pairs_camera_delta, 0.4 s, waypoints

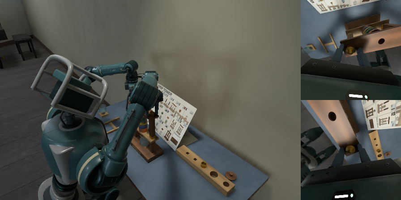R 8 70 1064, 3 85 52, 93 -22 31, 42. L -99 -2 1192, 2 86 52, 15 51 -85, 42. Base. Camera 924, -3 -86 -51

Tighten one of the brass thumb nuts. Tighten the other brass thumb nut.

R: position x=-2 y=+0 z=+2 rotation rx=-0.6 ry=-9.7 rz=-6.2 grip=-7 | L: position x=-1 y=-1 z=+1 grip=-8 | base forward=+0 left=+0 turn_left=+0.0
